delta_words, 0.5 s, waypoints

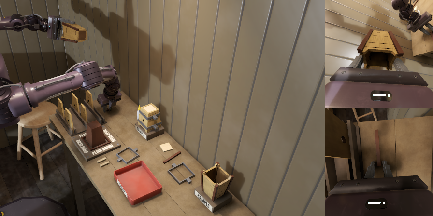R -249 1021 1365, -20 94 28, 81 0 59, 22. L -435 686 1565, 97 10 -20, -15 97 -21, 80. Base. Camera 1037, 2 59 81, 100 -4 0

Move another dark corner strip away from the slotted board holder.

R right 0 close 22 L right 0 tipaway 0 close 13 B500500500
